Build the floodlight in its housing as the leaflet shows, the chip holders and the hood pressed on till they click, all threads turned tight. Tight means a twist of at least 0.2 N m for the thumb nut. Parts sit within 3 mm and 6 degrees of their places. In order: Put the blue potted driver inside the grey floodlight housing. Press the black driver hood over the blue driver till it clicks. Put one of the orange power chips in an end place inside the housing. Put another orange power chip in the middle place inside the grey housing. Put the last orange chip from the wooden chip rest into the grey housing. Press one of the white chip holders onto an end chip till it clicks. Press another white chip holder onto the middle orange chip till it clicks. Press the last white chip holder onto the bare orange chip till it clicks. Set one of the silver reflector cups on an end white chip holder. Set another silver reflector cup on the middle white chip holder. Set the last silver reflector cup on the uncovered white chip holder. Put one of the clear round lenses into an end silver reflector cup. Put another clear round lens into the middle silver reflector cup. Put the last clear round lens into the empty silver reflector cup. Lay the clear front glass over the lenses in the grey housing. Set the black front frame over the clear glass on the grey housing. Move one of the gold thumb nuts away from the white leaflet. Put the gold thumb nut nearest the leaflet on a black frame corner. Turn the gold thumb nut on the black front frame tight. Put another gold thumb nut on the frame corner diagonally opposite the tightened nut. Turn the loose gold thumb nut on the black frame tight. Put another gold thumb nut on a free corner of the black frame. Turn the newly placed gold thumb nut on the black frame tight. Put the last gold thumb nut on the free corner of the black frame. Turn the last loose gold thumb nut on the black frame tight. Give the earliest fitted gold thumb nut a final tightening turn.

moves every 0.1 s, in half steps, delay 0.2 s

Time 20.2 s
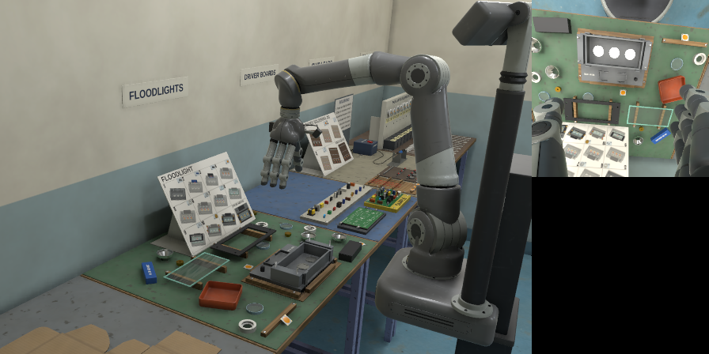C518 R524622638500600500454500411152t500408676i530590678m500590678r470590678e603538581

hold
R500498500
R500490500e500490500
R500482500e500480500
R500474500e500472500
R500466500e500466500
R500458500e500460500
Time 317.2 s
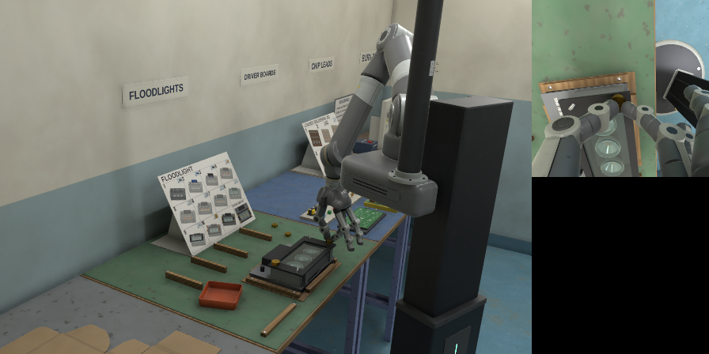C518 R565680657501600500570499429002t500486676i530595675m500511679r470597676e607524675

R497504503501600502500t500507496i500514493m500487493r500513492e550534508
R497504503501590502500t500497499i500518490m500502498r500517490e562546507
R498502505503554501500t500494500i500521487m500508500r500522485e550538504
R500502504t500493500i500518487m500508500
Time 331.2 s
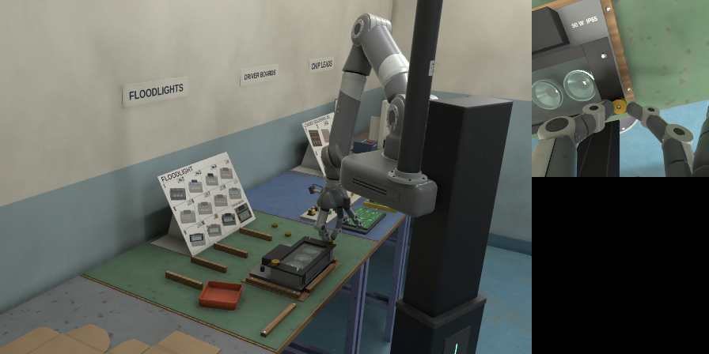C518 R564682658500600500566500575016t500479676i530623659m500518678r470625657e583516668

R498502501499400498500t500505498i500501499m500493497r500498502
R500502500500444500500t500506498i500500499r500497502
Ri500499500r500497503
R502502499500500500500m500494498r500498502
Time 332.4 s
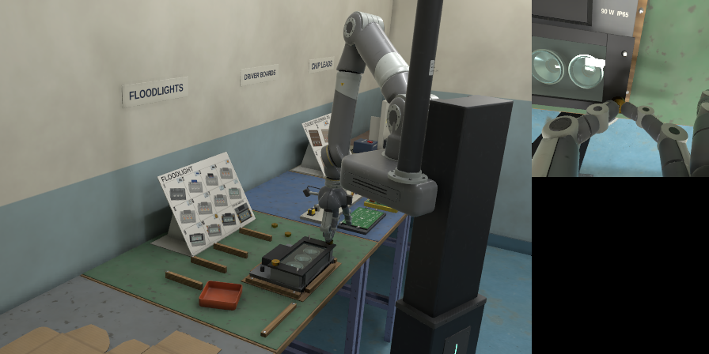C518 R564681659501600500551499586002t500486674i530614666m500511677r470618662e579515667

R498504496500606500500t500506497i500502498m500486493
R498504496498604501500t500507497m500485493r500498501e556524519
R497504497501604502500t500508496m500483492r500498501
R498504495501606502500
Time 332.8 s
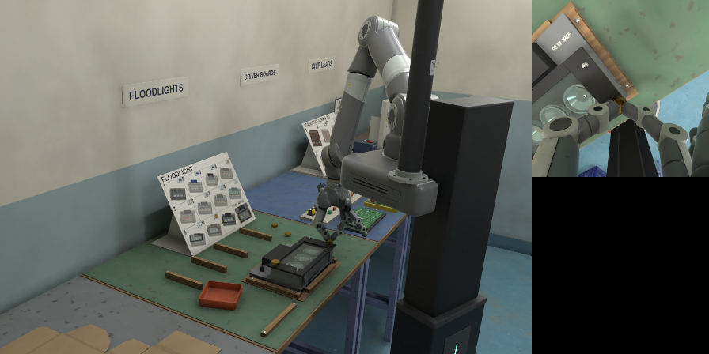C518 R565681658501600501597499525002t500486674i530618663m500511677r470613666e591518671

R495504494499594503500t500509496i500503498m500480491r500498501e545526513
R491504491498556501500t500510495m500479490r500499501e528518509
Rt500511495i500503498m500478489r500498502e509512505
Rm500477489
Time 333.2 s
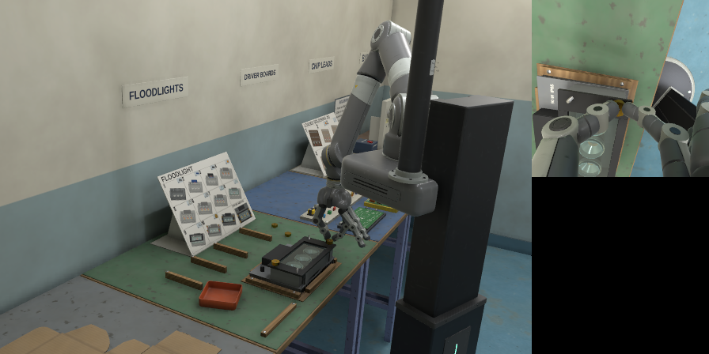C518 R566681659501600501589500454003t500486674i530613666m500512677r470611667e602522674

Rt500512495m500476488
Rt500511495
R490502491t500506497i500503498m500485493r500504497
Rt500497501i500506495m500498499r500512491
R490500491t500493502m500506501r500515489
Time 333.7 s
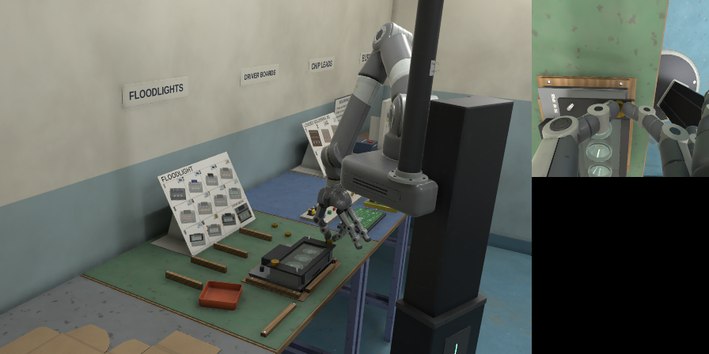C518 R566681659502600501585499448002t500487674i530616664m500512677r470609669e602523674

Rt500492503i500505496m500507502
Rt500492503i500505495m500507502r500506495
Rt500496501m500506501
R503500501499488503500t500499500m500504501
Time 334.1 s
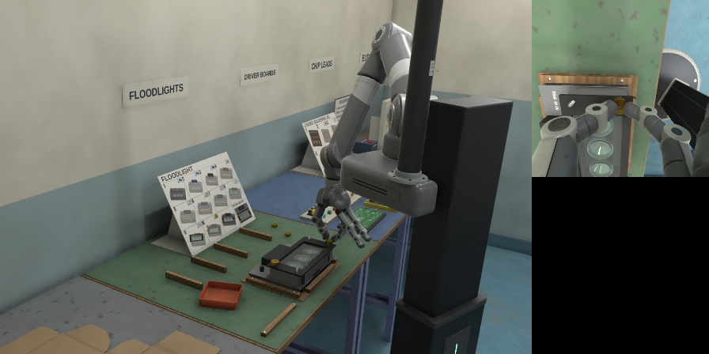C518 R564681658501600501585500447010t500482675i530621660m500516677r470623659e602523674

R501500502498448501500m500500499
R501500502500412500500m500498500
R498500501500398500500e458484490
R501500502500396500500
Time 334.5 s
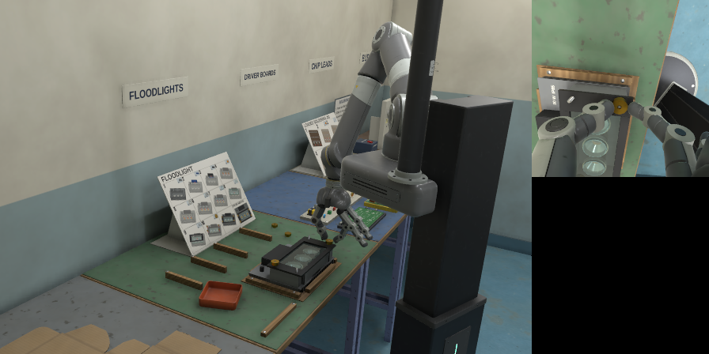C518 R565681658500600500593500463019t500479676i530624657m500521679r470624657e601522674

R502500504500394500500m500499500
R498500501499392498500e442482482
R498500501501392497500
R500500500500392500500
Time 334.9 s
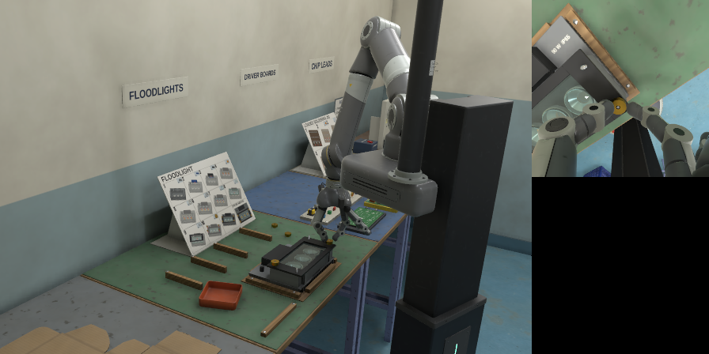C518 R565682658500600500591500541017t500479676i530625656m500519678r470625657e590518671

R500500500500392500500
R498500501499392498500t500504500m500495500
R498502501499392498500t500505500m500494500
R498504501500392500500
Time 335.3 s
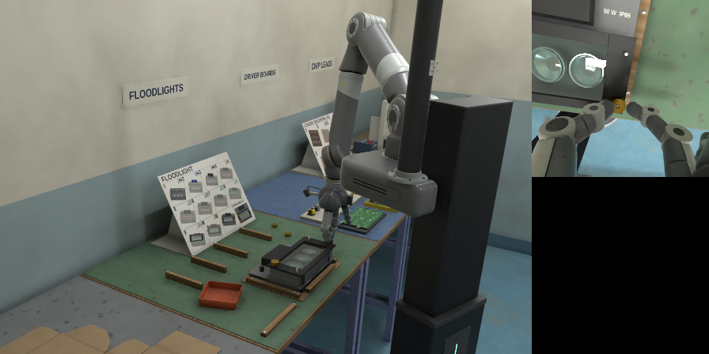C518 R564681659500600500531500595016t500479676i530625656m500519678r470625657e579515667

R501504502502392499500t500505500m500494500
R501504502502400499500t500505500m500499500
R499506503502438499500t500504500
Rt500504500
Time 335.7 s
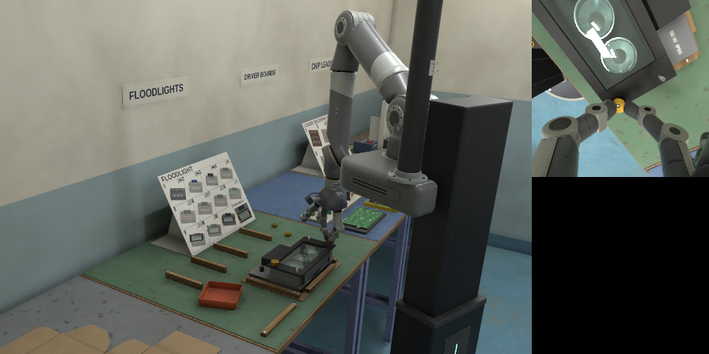C518 R564681658500600500450500587008t500483676i530625656m500514679r470625657e569513662

Rt500504500
R500506504500508500500
R501506506500538500500t500504500
R501506506503572501500t500505498i500499501m500489496r500499501
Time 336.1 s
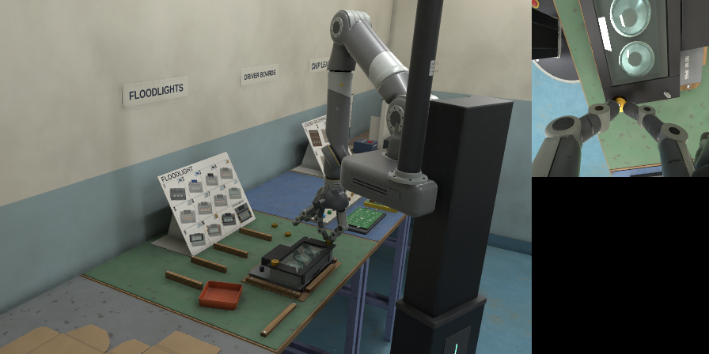C518 R564681658500600500428500569004t500487675i530625656m500514679r470625657e567513661

R500508504503588501500t500518491i500495504m500469484r500495505
R497508503501584502500t500530482i500493506m500454470r500493506
R495508502501554502500t500534479i500492506m500450464r500493506
Ri500492506r500490507
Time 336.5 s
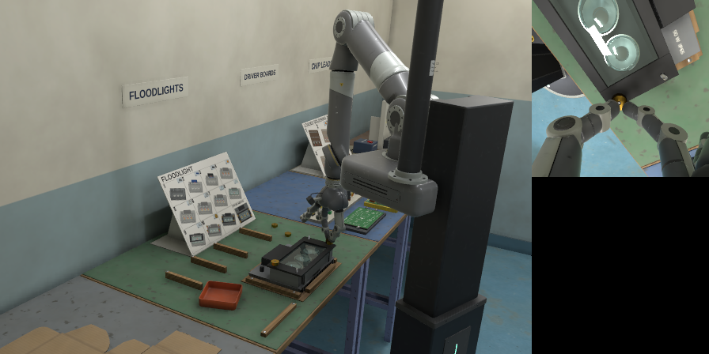C518 R565681658501600500464500593002t500487676i530624657m500513678r470624658e570513662

Ri500492506r500493505
Ri500492505r500495504
R490506502501512502500i500492505e513508510
R490506502503554501500i500492505r500501499e530510517
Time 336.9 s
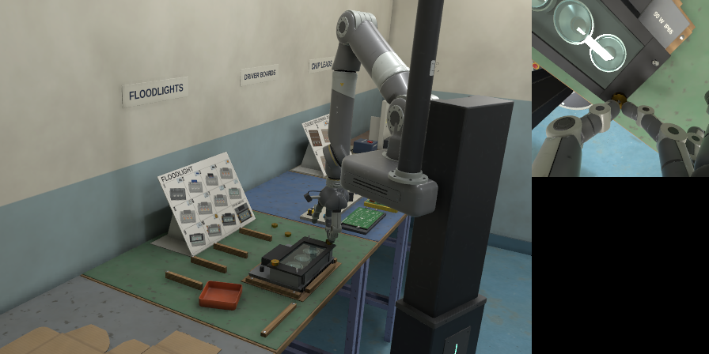C518 R565681658501600500485500599001t500487676i530614665m500512678r470609669e571514663

R491506504503590501500i500493504
R491506504501568502500i500493504r500499501
R492506506501528502500i500493504r500496502
hold
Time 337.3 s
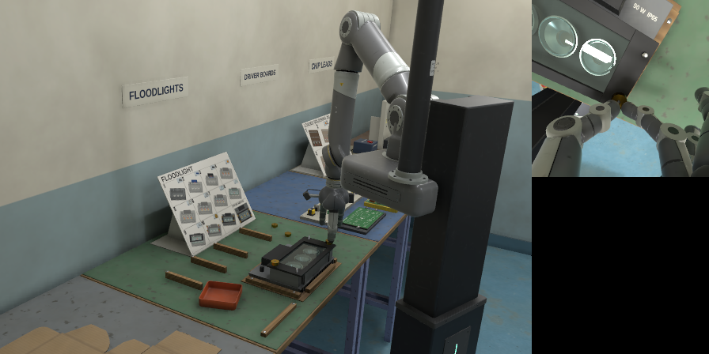C518 R565681658501600500519500598001t500487676i530605670m500511678r470608670e575514665

Ri500494503r500498501
Rt500533480m500452465r500499501
Rt500524486i500504498m500462476r500505497
Rt500507495i500519489m500486492r500512491
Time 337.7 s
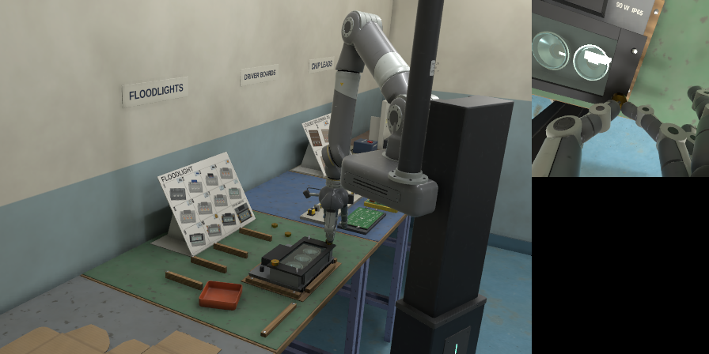C518 R565681658501600500529500596001t500487676i530598674m500511678r470604672e576514665

Rt500494500i500521487m500505500
R492506506t500492501i500521486m500508501r500516487
Rt500491501i500514490m500510501r500512491
Rt500491502m500506501
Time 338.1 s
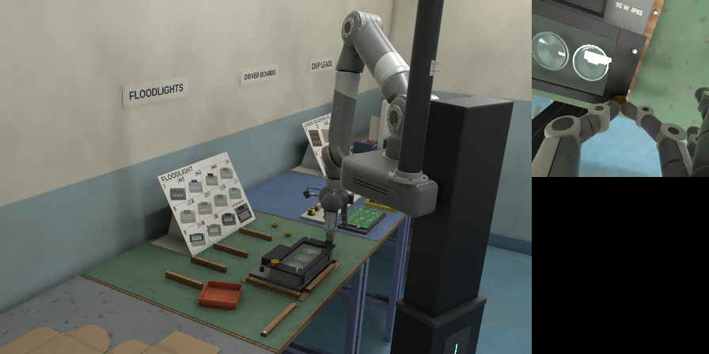C518 R565681658501600500529500596001t500486675i530611667m500511677r470613666e576514665

Rt500491502m500502500
R497502499t500491503
R497492497t500491503m500499500
R498480501t500487502i500502498m500504500
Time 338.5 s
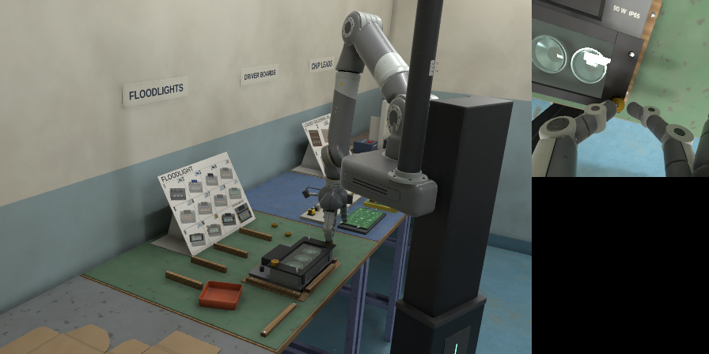C518 R564681659501600500529500596014t500482674i530624658m500519678r470625657e577514666

R492476517t500490500m500509500
R482480532t500495499
R469490549500502500500
R463498558
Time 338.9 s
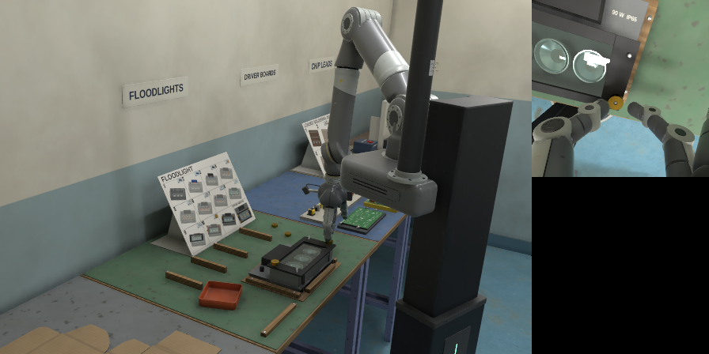C518 R564678660500600500530500595028t500471677i530623659m500522678r470625657e574511662

R459502569t500501500e406518457
R452506583e411534463
R448512594e420548472
R444516595
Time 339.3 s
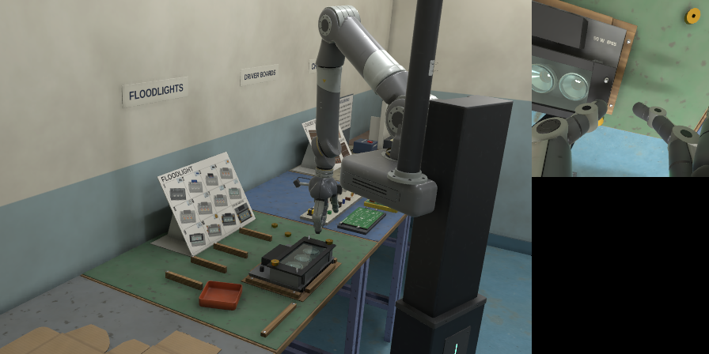C518 R556677673500600500531500595035t500469676i530623659m500528678r470625657e555511652

R444520595
R444520595
R444522595
R444522595
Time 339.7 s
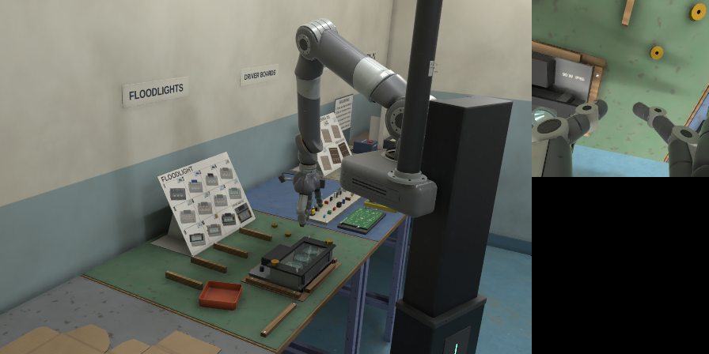C518 R544680693501600499531500595035t500470676i530623659m500528678r470625657e540523648

R443522593
R444522595
R450522588
R457520574
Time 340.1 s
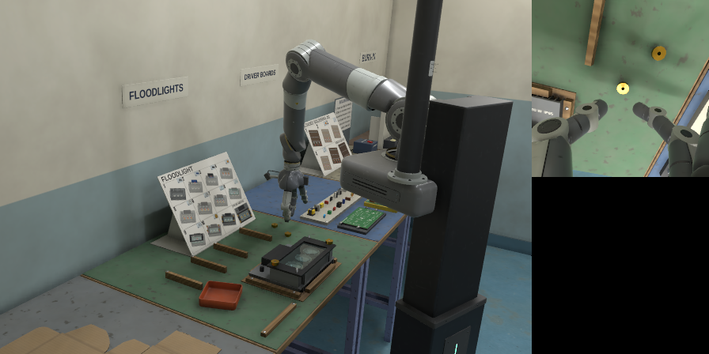C518 R531685714501600499531500595035t500470676i530623659m500528678r470625657e534540652

R466514557
R478508538
R486504522
hold
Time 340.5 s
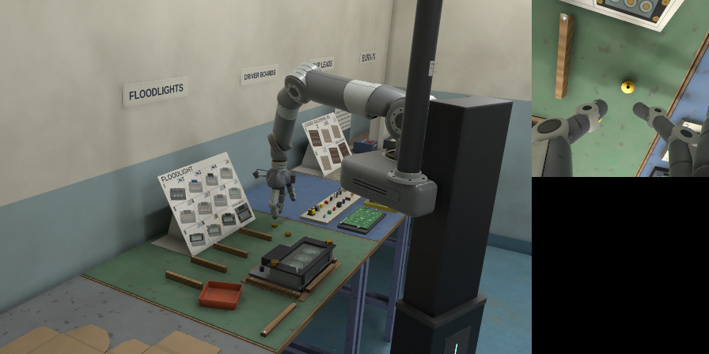C518 R521689730501600499531500595035t500470676i530623659m500528678r470625657e535556657

R499500503
hold
hold
R501514502
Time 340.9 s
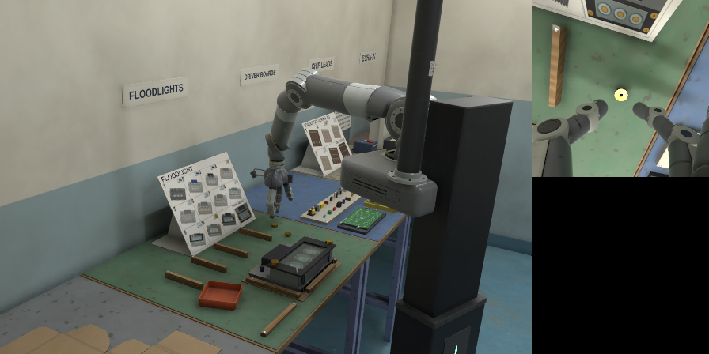C518 R519690733501600500531500595035t500470676i530623659m500528678r470625657e536559658

R503530503
R505540502
R503540501
R500536500
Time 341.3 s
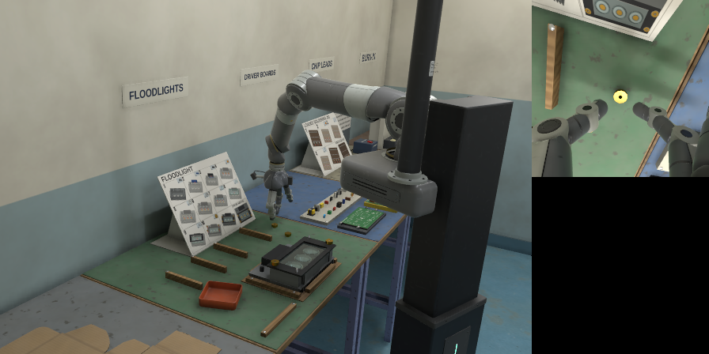C518 R520693733501600500531500595035t500470676i530623659m500528678r470625657e537562659

R500530500
R500522500
R500512500
R502506499
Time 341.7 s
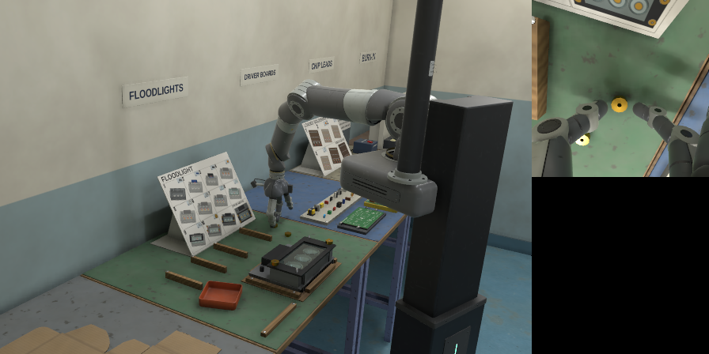C518 R520701734501600500531500595035t500470676i530623659m500528678r470625657e538569660

R500502500
hold
Rt500505500i500502498m500496500
Rm500495500
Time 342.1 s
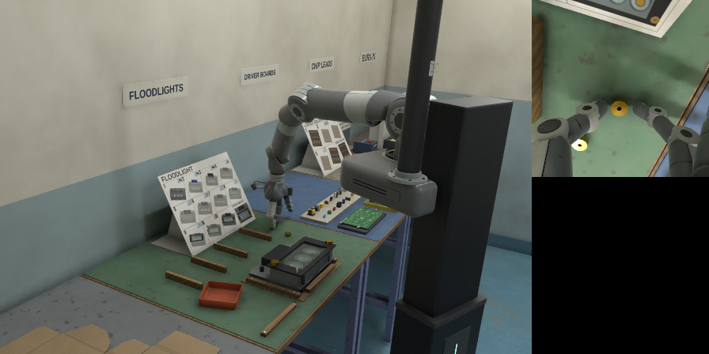C518 R520703734500600500531500595035t500470676i530623659m500528678r470625657e538570660

Rt500506500m500495500
Rt500505500m500495500
Rt500506500m500495500
Rt500506500m500495500
Rt500503499i500502498m500496499
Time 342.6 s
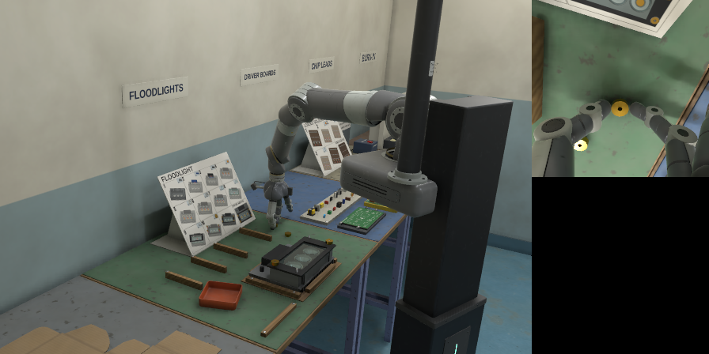C518 R520703734500600500531500595025t500475676i530622659m500523678r470625657e538570660

Rt500506497i500499500m500489496r500497503
Rt500510496i500495504m500482493r500493506
Rt500511495i500493506r500492506
Rt500512496i500494505m500482493r500492506
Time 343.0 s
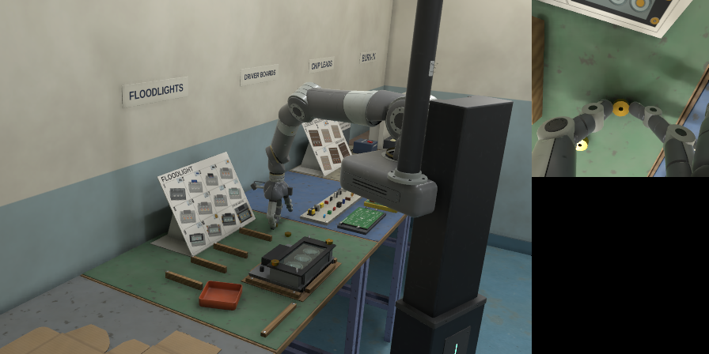C518 R520703734500600500531500595021t500477676i530621660m500522679r470625657e538570660

Ri500495503r500492506
Ri500495503r500492505
Ri500497502r500492505
Rr500492505
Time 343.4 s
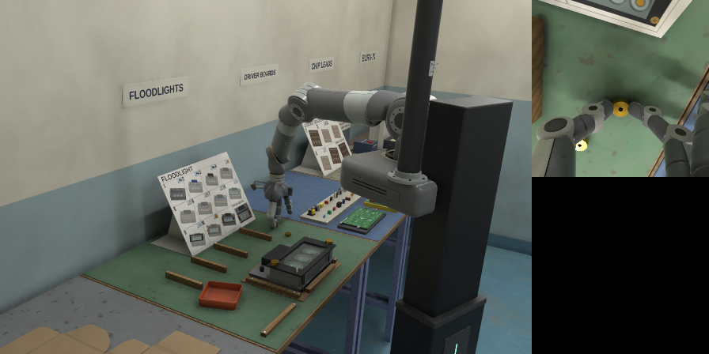C518 R520703734500600500531500595019t500478676i530611668m500521678r470615665e538570660

R500498500r500492505
R500488500i500503498r500492505
R503476497r500492504e488474492
R508468483r500493503
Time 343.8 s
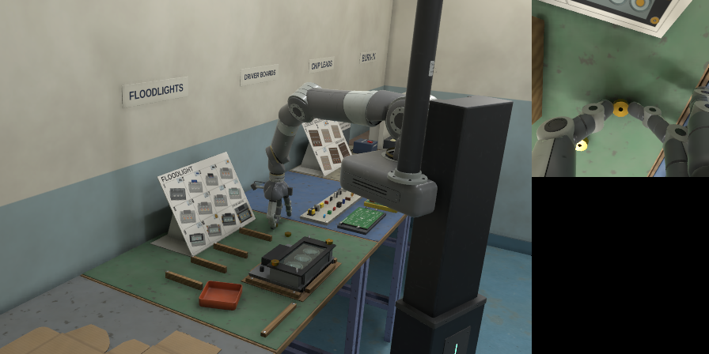C518 R520703734500600500531500595019t500478676i530605672m500521678r470605671e538570660

R515466469
R525462447500502500500r500496502
R534460428
R539458415500502500500
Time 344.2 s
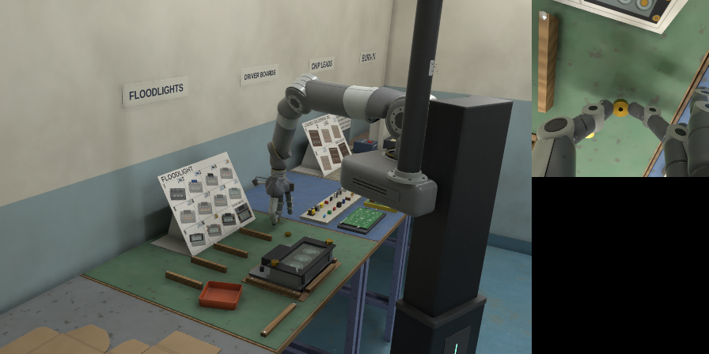C518 R522696730500600501531499595019t500478676i530605672m500521678r470597675e536561658

R542460407
R544460402497502499500
R543462400497504499500
R543464400e509426467
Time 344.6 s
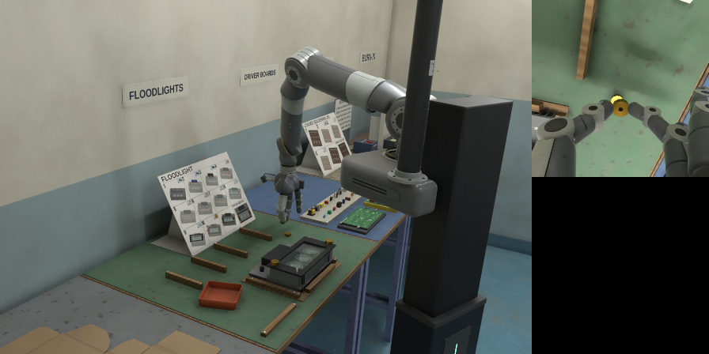C518 R530688713499600502533499595019t500478676i530605672m500521678r470594676e534540652

R543464400e515430469
R543464400497502499500e524430476
R542466402497504499500e533432481
R535470416e530446484
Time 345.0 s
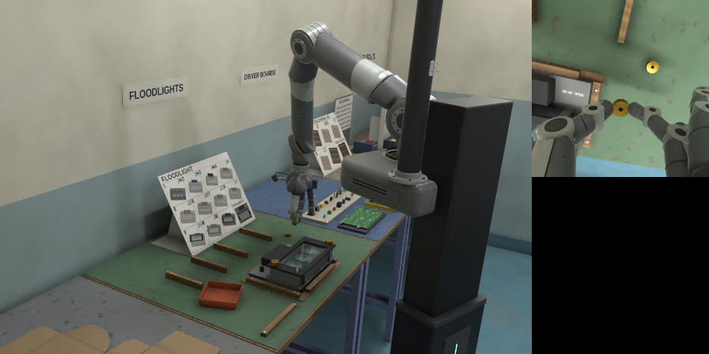C518 R539679690499600501534499594019t500478676i530605672m500521678r470594677e538522645

R524476432497502499500e524460485
R515482454e517472488
R508488470
R504494485
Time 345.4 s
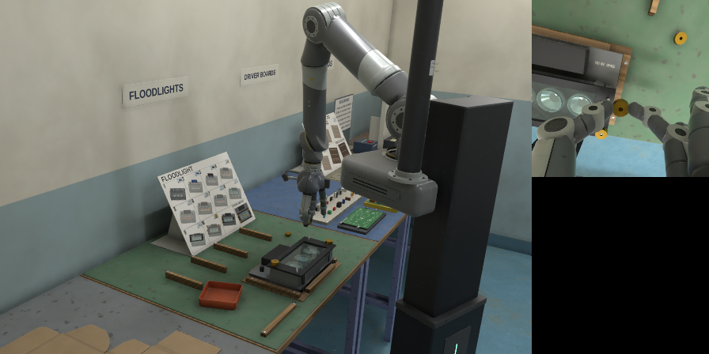C518 R547672672500600501536499593019t500478676i530605672m500521678r470594677e546509642

hold
hold
hold
R497516499499500498500
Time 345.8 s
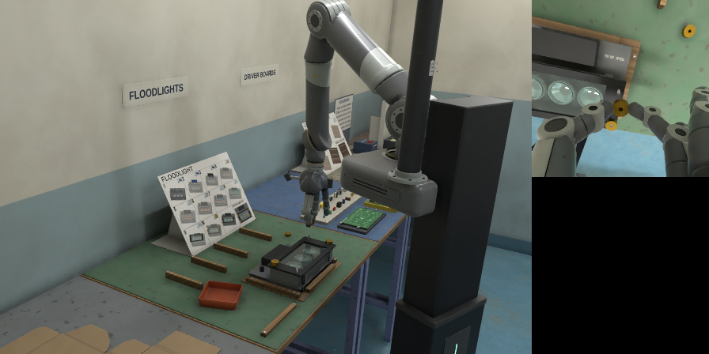C518 R548671668500600500536500593019t500478676i530605672m500521678r470594677e547506641

R494532496
R495536498
R498530501
R500522500
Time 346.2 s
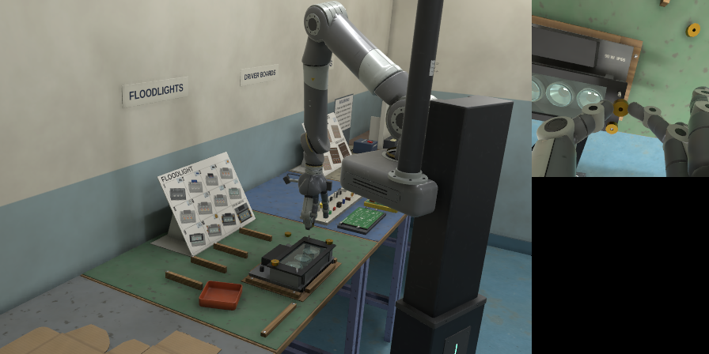C518 R548674667501600500536500593019t500478676i530605672m500521678r470594677e546509643

R500514500
hold
hold
R500500500
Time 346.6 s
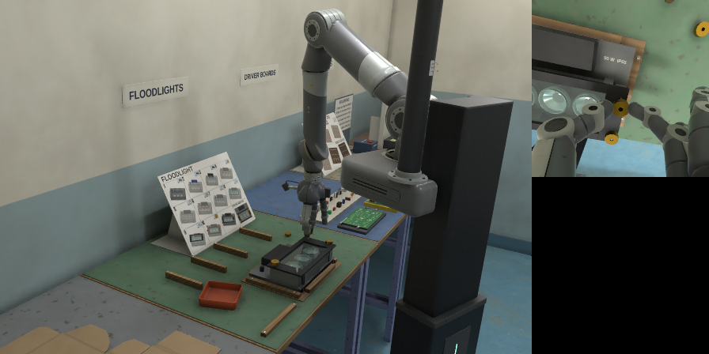C518 R547680667501600500536500593019t500478676i530605672m500521678r470594677e547514648

hold
hold
R502502499
R502506499
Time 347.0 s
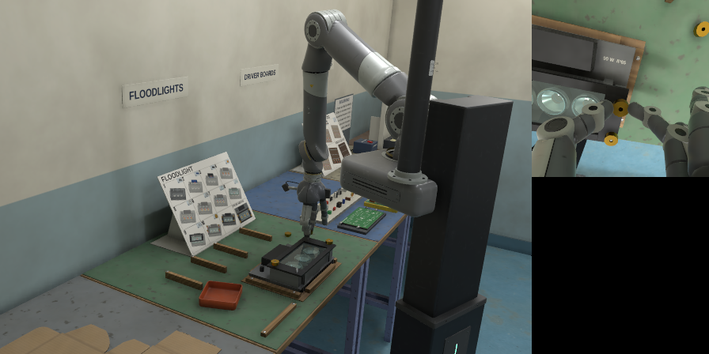C518 R547680667501600500536500593019t500478676i530605672m500521678r470594677e547514648

R502510499
R500510500
hold
hold
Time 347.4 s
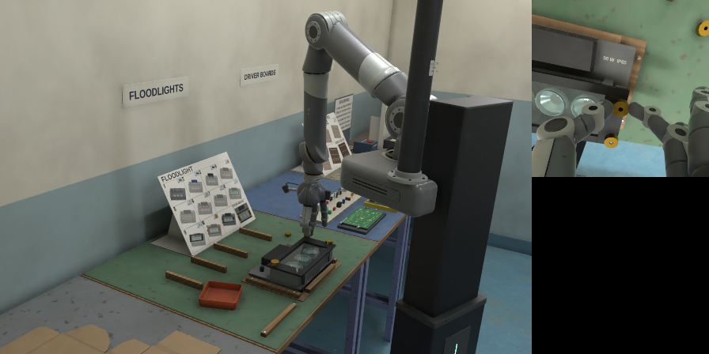C518 R547681667501600500536500593019t500478676i530605672m500521678r470594677e548515650

hold
R500504500t500516494i500503498m500474489r500501499
R500508500t500514495i500502498m500479491
Rt500505499i500501499m500493498r500501500
